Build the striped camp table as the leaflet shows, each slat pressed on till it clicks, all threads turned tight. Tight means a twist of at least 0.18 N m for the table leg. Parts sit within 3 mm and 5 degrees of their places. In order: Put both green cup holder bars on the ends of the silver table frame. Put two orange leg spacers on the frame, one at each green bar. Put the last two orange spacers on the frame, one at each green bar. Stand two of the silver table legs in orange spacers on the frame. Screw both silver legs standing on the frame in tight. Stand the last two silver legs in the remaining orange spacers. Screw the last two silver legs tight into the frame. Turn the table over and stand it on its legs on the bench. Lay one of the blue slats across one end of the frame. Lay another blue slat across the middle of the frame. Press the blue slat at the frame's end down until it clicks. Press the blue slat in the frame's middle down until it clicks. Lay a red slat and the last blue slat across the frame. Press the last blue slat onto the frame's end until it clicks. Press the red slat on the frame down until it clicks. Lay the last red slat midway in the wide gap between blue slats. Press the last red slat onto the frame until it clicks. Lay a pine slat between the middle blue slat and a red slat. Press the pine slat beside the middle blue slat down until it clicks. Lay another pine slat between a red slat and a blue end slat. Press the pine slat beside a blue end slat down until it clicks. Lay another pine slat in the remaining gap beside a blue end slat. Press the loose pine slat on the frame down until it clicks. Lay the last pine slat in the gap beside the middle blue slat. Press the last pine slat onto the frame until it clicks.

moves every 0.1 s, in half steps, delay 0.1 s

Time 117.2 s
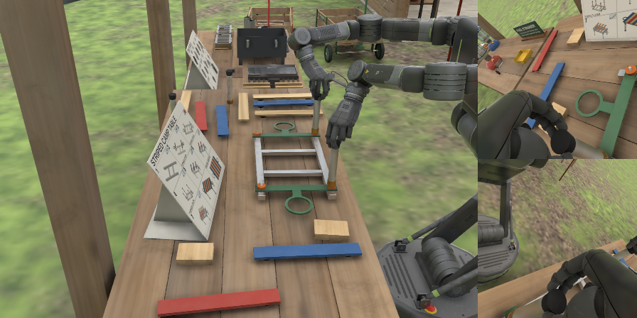C530 R571679676500600500557499418024t514526625i524565626m507566626r490540566l478539559e624628720 L571679581499600500561501579024t515474625i525434626m507436626r490459566l479461560e625611535

R503496499500548500500t504529489i498489496m499489495r500500497l501501497 L502500501500548500500t502474490i498512495m499510494r500500497e521492468
R504496498502574501500t503527490i498487496m500487495r500500497l501501498 L503496499500574500500t503471489i498515495m499513494l501500497
R504496498501596503500t502521493i499489497m500489496r500500497l501501498 L503496499503596499500m500513495r500500497
R504496498499606502500t502520494i499490498r500500497l500500498e564484578 L503496499503604499500i498516495r500500497l501499497e558502427
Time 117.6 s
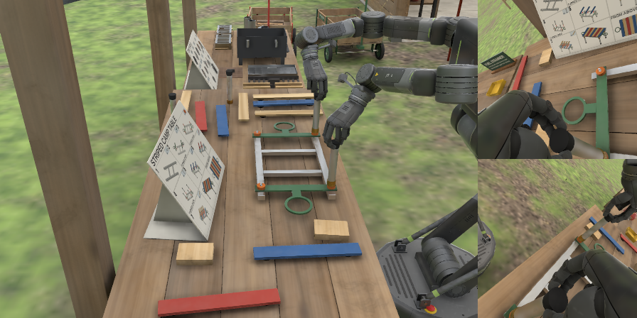C530 R571680676500600501517501401021t515529624i524565625m506566624r490540562l479540556e630627731 L571679581500600500589500546021t515471623i524434625m505436624r490460563l479461557e630610527

R504496498499604502500t503524492i498489497m499488496r500500497l500500498e556466562 L503496499502604501500
R501496498499592502500t504528490i498488496m499486495l500500498e538444538 L502496501501592503500t502473490r500500497l500500498
R501496498499576502500t505530488i498487495m499486494r500501497l500501498 L503496499502576501500l500500498
R501496498500568500500l500501498e513436505 L502496501500568500500e514502487
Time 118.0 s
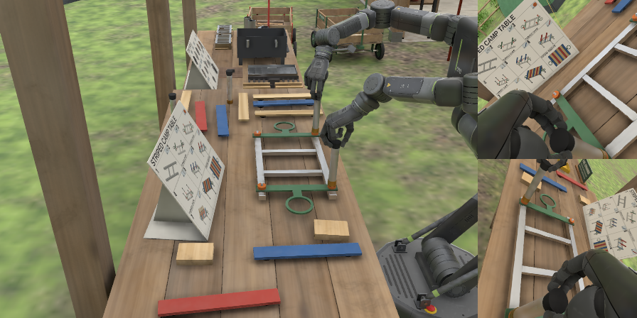C530 R571679676500600501448500415021t514528624i524564625m506565625r490540559l479540553e642620744 L571679581500600500597500476021t515471624i525434625m506436624r490460560l479460554e641610514

R503498499500564500500i498488496 L500498500500564500500r500499498l500499498
R501496498500564500500r499501499l500501499 L501496498502564501500
R501496498502564501500 L500496500502564501500
R500496500502566501500e492488491 L502496501500566500500r499499499l500499499e489544503
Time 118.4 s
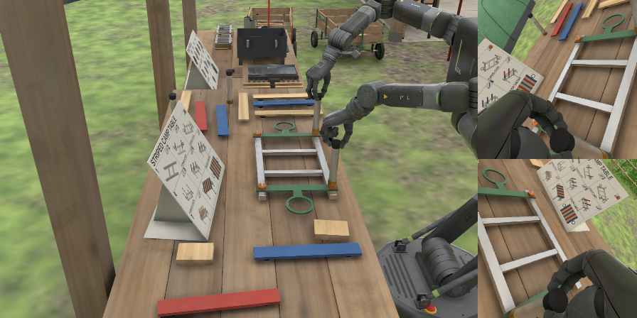C530 R572680676500600500414500448021t514529624i524564625m505565625r490541557l478542551e644610744 L571679581500600501575500434021t515472624i525434625m506436624r490459557l479460552e644612511

R500496500502574501500t505529489i498487496r500502499e479490476 L502496501500574500500e484558512
R498496499502582501500t504525491i498489496m500488495 L502496501502582501500
R498496499502588501500t504529489i497487495m500486494 L502496501502588501500r500499499
R500496500500598500500e449492436 L503496502500598500500
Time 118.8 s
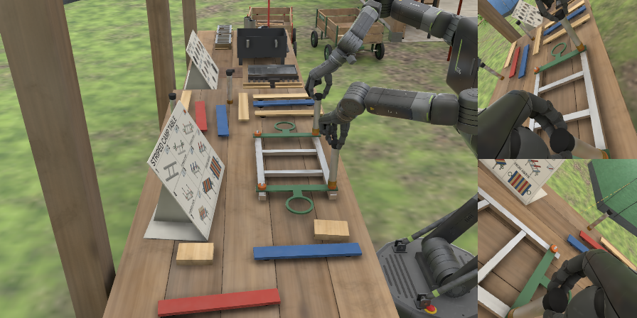C530 R571680676500600500400500501021t514529624i524564625m505565625r490543556l478542551e639608740 L571679581501600501528501404021t515471624i525434625m506436624r490458557l478459551e640622514

R499496502500608500500 L503498502500608500500
R499496502502610501500e445496415 L503496499500608500500
R502496501502596501500 L503496499499596502500
R502496501503576499500 L503496499499574502500
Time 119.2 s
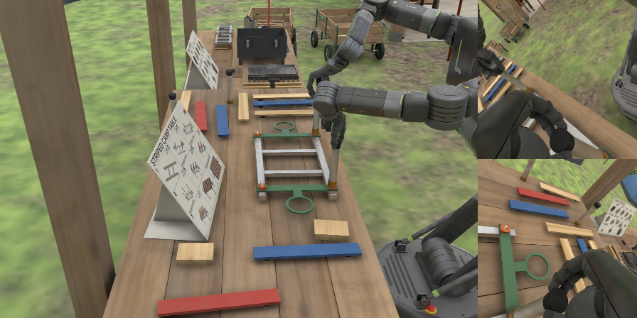C530 R571680675499600500430500571021t514529624i523564625m505565625r490543556l478542551e628607725 L571679581501600501453501412021t515471624i525434625m506436625r490458556l478459551e627627530

R503496502503548499500 L505496499500548500500
R503496502503522499500t504526490i499488496m500487495
Rt503520494i499491498m500490497
R504496500500500500500t503524492i499490497m500489496 L503496499497500501500
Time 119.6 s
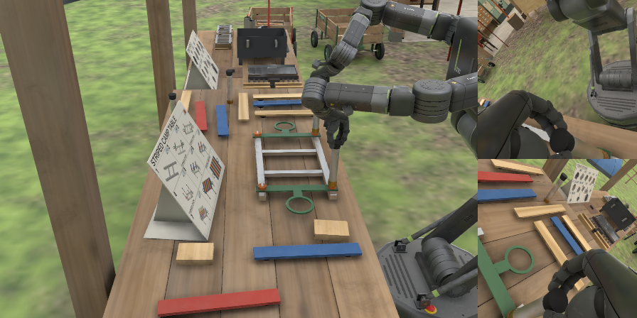C530 R571680675500600501453499589021t514529624i524564625m505565625r490543556l478542551e624609716 L571679581501600501429502429021t515471624i525434625m506436625r490458556l478459551e622627540

Rt503526490i498488496m500487494 L503496499
Rt503525491m500488495
Rt502520493i498491497m500490496
Rt502516495i499493498m500493497 Lt501479493i497512496m500510496
R503496502500494500500t501506499i500498499m500497499 L503496499500494500500t500493498i499504499m500503499
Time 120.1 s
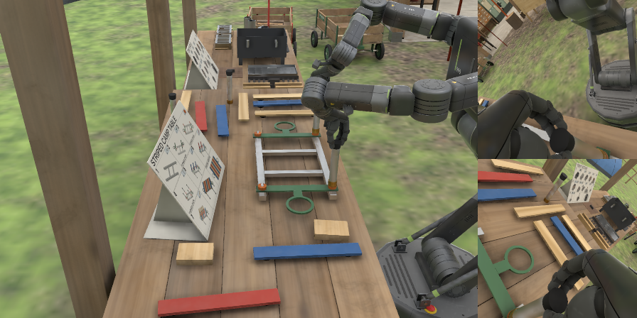C530 R571680675500600501453499588021t514528624i523564625m506565625r490543556l478542551e624609716 L571679581501600500429501429021t515471624i525434625m506436625r490458556l478459551e621627541

R503496502500486500500t501500500i500501500m500501500 L503496499500486500500t500501500i500499500m500499500
R502496501500474500500t500499500i500501500m500501500 L504496500500472500500m500499500e510494474
R502496501500456500500t499499500i500502500m500502500 L505496499499456502500t501501500i500498500m500499500
R503496502497428501500t499499500i500502500m500503500e533486556 L506498497499428502500t501502500i500498500m500498500
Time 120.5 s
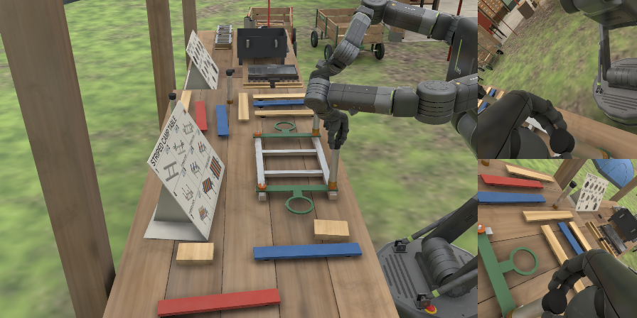C530 R571680675500600501441499580026t516526624i524566625m506567625r490543556l478542551e625608719 L571679581501600500441501419026t514474624i525433625m506433625r490458556l478459551e623626537

R505496503497404501500t499497499i500504500m500504500 L505498499501404503500t501503500i500496500m500497500
R506498501498394499500i500502500m500502500 L505498499501394503500i500498500m500497499e568490410
R503500502498394499500m500501500r500499501l500500501 L504498500499394502500
R501498503499406502500t500499500i500501500r500498504l501498503e548506557 L502498504502406501500i500501500m500500499e551468446
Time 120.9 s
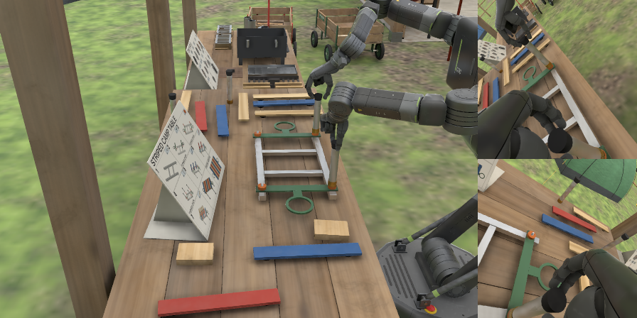C530 R572679676501600500403500523032t515523624i524569625m506570625r490543556l478542551e634607733 L572679580500600499507499400032t515476624i525429625m506429625r490458556l478459551e634625519

R502500501499416502500t500500501l501497504e536494537 L501498503502416501500m500501500
R502498501498424499500r500499506l500499503 L502498501500426500500t500501500r500500503l500501502
R502498501498430499500m501501500l500499502 L503498499500430500500i499500500m500500501r500501504l500502505
R502498501499436502500r500500504l500500502 L502498501502436501500i499499500r500503504
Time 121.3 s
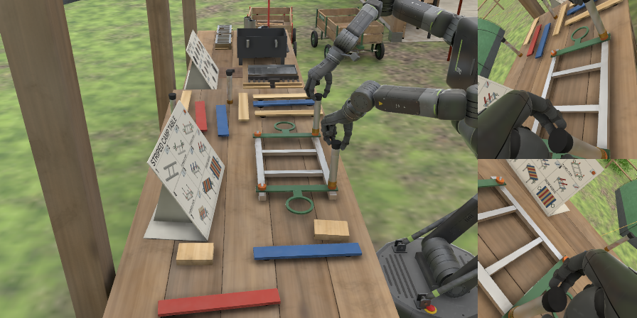C530 R572680676501600500407501462033t515522624i524570625m506570625r490541561l478540555e642607742 L572679580500600499563499422032t515477624i525430625m506430625r490458558l478459552e643618511

R502498501499438502500 L502498501502436501500r500501505e500470504
R500496500500436500500r500500502l500500502e497538505 L503498502500436500500r500501505l501500502
R500498500500432500500r500500502e493566505 L502496501500432500500r500500504e487480515
R503500502500430500500l500500502e488578498 L500498500500430500500l501500502e488490509
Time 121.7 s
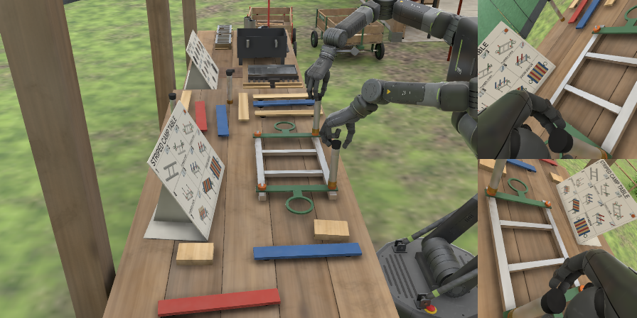C530 R571679676500600500435500424033t515523624i524570625m507571625r490541565l478539557e643611744 L572680580500600500592499460033t515477624i524429625m506430625r490460564l478461557e644612511

R502496501499424502500r500499501l501500502e479576484 L500496500499424502500r500500502l500500502
R503498499500408500500 L502500501500408500500r500500501e454494548
R503500499500394500500e444542433 L500498500500394500500l500500501
R501496498499388502500 L500496500500390500500
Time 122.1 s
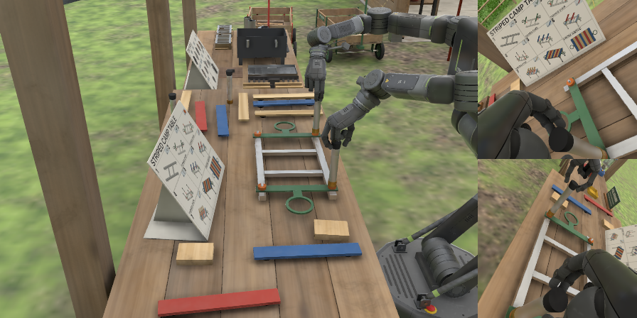C530 R572679676501600500492500400033t515523624i524570625m507571625r490540566l479539559e638626740 L572679580500600500598500522033t515477624i524429625m506430625r490460566l478461559e637611518

R503500499500396500500 L503500499500396500500e443500583
R502494497502416501500e448488417 L504500500498414499500
R504494498502442501500 L504496500498440499500
R503494499502470501500 L504496500500470500500
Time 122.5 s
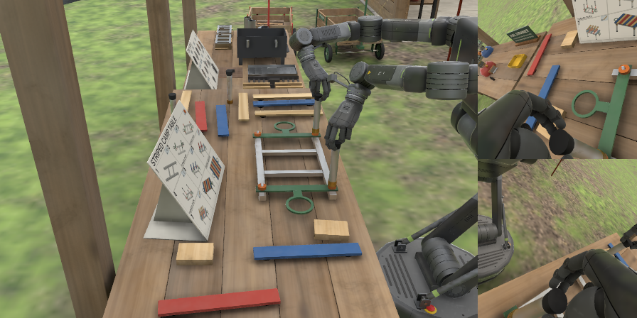C530 R571679676500600499557499418033t515523624i524570625m507571625r490540566l479539559e626629723 L571679580500600500561500579033t515477624i524429625m506430625r490460566l478461559e626610533

hold
hold
hold
R502498501502506501500t500504500i500497500m500496500 L502500501501506498500t500498501i500503500m500504500
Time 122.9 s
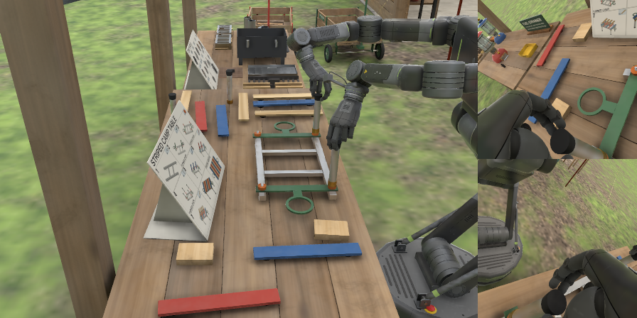C530 R572679676500600499564499423033t515523624i524570625m507571625r490540566l479539559e624628719 L572679580499600500555501584033t515477624i524429625m506430625r490460566l478461559e625610536

R502498501502512501500t500510500i500492500m500491500 L503500499501512498500t500492501i500509500m500509500
R503498499500514500500t500511500i500489500m500489500 L503498499500514500500t500489500i500511500m500511500
R503498499499516502500t501508498i499498500m499497499r500500499e507498516 L503496499499518502500t500495500i500502500m500505500
R503498499499532502500t502520493i498495498m499493496r500500497l500500498 L503498499500532500500t500493498i499503499m500502498
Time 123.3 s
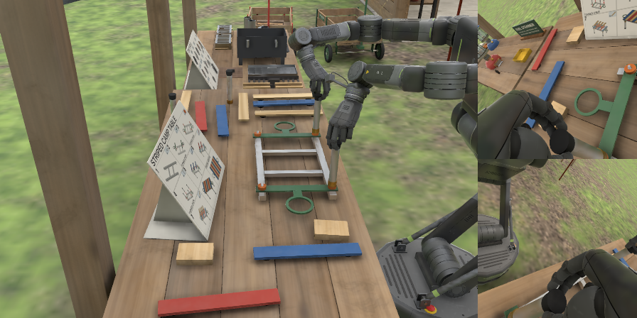C530 R572679676500600500557500418024t514526626i524564626m507565626r490540566l479539559e625628721 L572679580500600500562500579023t515473625i524434626m506436626r490460566l478461559e625610534

R502498501500552500500t504531487i498490495m499488493 L502498501500550500500t501481494i498509497m500508496r500500497l501500498
R503498499500576500500i498488496r500500497l501500497e544494569 L502498501502576501500t502472489i498514495m499512494
R504496498499594502500t503530488i498485495m499484493r500500497 L501496498502596501500t501478492i499512496m499510495r500500497l501500497e552498429
R504496498499598502500m499484494r500500497l501501498 L504496498502600501500t502479493r500500497
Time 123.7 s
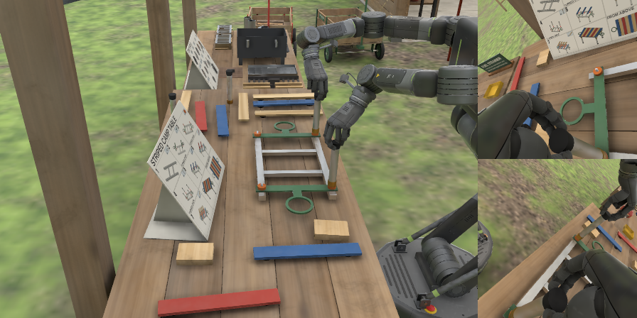C530 R571680676500600500515500401021t515529624i523565625m506566625r490540563l479539557e631628732 L571680580500600500590500543021t515471624i524434625m506436625r490460564l479461557e631610526

R504496498499596502500r500500497l500500498e552476558 L503496499500596500500t502477492i498513496m500511495r500500497l501500498
R501496498499590502500i498486496r500500497l500500498 L500496500500588500500t502474491i498514496m500512495r500500497l500500498e539500460
R501496498499578502500 L500496500503576499500t503471489i497516495m500513495r500500497l500500498e528488475
R501496498499572502500r500501498l500501498 L500496500503570499500m500514494l500500498
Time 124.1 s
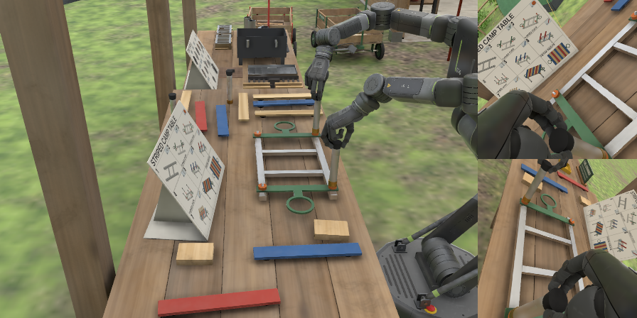C530 R572679676499600501449500414021t515529624i523565625m505566625r490540559l479540554e642622744 L572680580501600500597499476021t515471624i524434625m506436625r490460560l479461554e641611514

R501496498497570501500 L501496498502568501500r500499497l500499498
R501496498497568501500e499472497 L501496498502568501500t502470488m500513494e506506494
R503498499500566500500r499501499l500501498 L500496500499568502500e496542495
R503496499500568500500 L500496500499568502500r500499499l500499499e490570501
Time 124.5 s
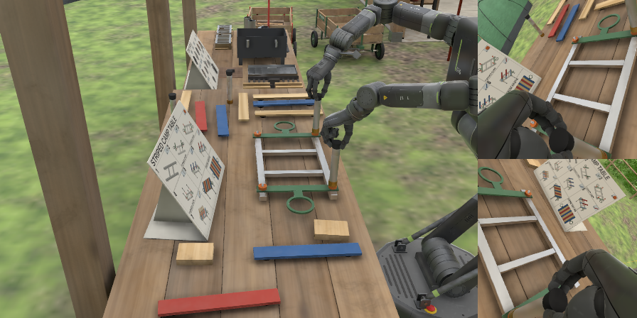C530 R572680676499600500414499449021t515529624i523565625m505566625r490541558l479541552e644616746 L571680580501600501574500432021t516471624i523434625m506437625r490459557l479460552e644611512

R500496500499578502500 L503496499502576501500
R500498500501582503500r500501499 L504496500502582501500
R500496500500592500500e453496450 L502496501500592500500t502471489r499499499l500499499
R499496502500600500500 L502496501500602500500
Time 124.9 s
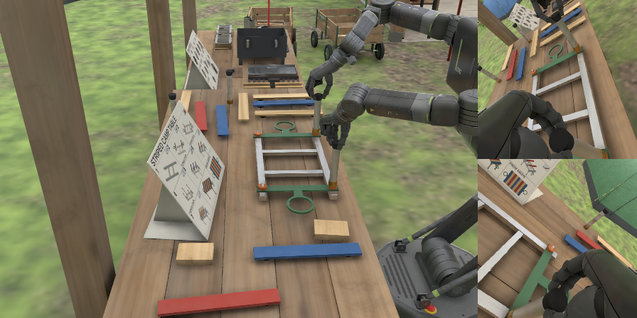C530 R572680675499600501400499505021t515529624i523565625m505566625r490542557l478542551e640615741 L571680580501600501524500403021t516471624i524434626m506436625r490459557l478459551e640623514

R499496502500606500500 L502496501500606500500
R502498501500608500500e444504417 L502496501500608500500e434502598
R502496501502592501500 L504496500500594500500
R503496502502572501500 L504494500500572500500
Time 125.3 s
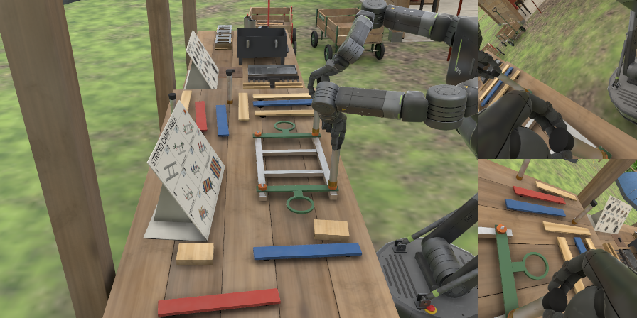C530 R571680675499600501432499573021t515529624i523565625m505566625r490542556l478542551e628615726 L571680581502600501450501414021t516471624i523434626m506436625r490458556l478458551e627626530

R505496503500544500500 L504496500499542502500
L504494500499516502500
R503496502t502530488r500501499
hold
